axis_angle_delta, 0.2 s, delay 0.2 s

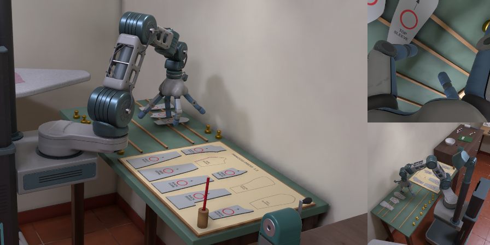R 536 105 48, 2 0 -100, -20 -98 0, 64, tips 0 -42 158, 124 0 138, 0 42 158, -124 0 138. Base. Camera -473 -1566 770, 50 79 -35, 86 -51 7

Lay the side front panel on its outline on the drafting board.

position: 2.1 9.1 -0.1; rotation: -0.10 -0.49 -0.86 0.9; gripper: 6.4; thumb: 0.0 0.0 0.0; index: 0.0 0.0 0.0; middle: 0.0 0.0 0.0; ring: 0.0 0.0 0.0
base: 0.0 0.0 0.0
